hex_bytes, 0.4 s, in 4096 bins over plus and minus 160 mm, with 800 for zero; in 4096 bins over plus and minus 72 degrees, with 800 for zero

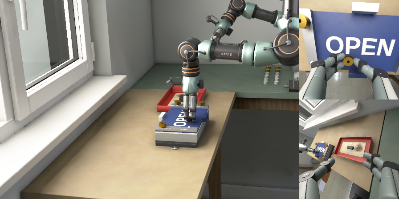R 226 462 2101, -59 66 -46, -12 50 86, 69, tips 0 -44 145, 12 43 147, -12 42 146. L 114 590 1616, 0 100 0, 27 0 96, 19, tips 0 18 145, 12 -18 147, -12 -18 147. Base. Camera 664, -2 31 95, 100 5 0

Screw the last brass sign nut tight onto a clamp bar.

8008008008008008007368008008008008008008008008008007F98017FE7FD7CCFBB8007AA7D58008367E080083D7E1800800800
